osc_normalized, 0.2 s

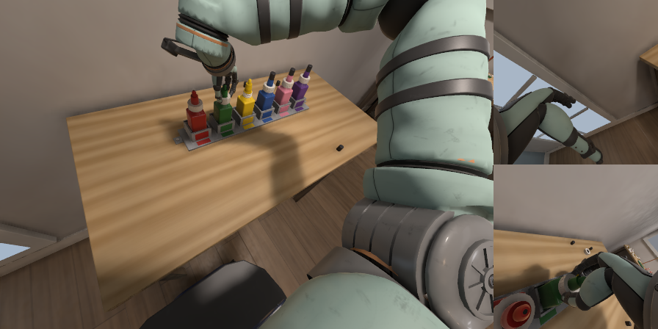R 563 -252 117, 0 0 -100, 51 -86 0, 28, tips 12 20 104, 18 61 105, 3 60 105. L 442 389 284, 0 0 -100, -95 -30 0, 81, tips 13 10 103, 18 -89 104, 3 -90 105. Base. Camera 216 -45 405, 38 -42 -83, -53 -83 17

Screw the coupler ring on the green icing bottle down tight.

[-0.005, 0.004, 0.002, 0.000, -0.015, -0.229, 0.69, 0.000, 0.000, 0.000, 0.000, 0.000, 0.000, 0.000, 0.000, 0.000, 0.000, 0.000, 0.000, 0.000, 0.000, 0.000, -1.00, 0.000, 0.000, 0.000, 0.000, 0.000, 0.000, 0.000, 0.000, 0.000, 0.000, 0.000, 0.000]
